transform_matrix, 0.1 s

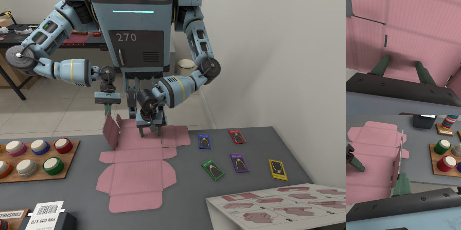R 405 -147 846, 75 -2 -66, 21 -94 26, 0. L 452 45 775, 1 0 -100, 0 -100 0, 70. Base. Camera 941 86 1374, -71 9 -69, 10 99 3
right matrix: 0.628 0.209 0.749 0.405 0.337 -0.941 -0.020 -0.147 0.701 0.265 -0.662 0.846; gripper: 0.000
left matrix: 1.000 -0.001 0.009 0.452 -0.001 -1.000 -0.001 0.045 0.009 0.001 -1.000 0.775; gripper: 0.070
base: 0.000 0.000 0.000

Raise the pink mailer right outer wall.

right matrix: 0.750 0.203 0.630 0.411 0.272 -0.962 -0.014 -0.103 0.603 0.182 -0.777 0.859
left matrix: 1.000 -0.010 0.007 0.451 -0.010 -1.000 -0.001 0.046 0.007 0.001 -1.000 0.767
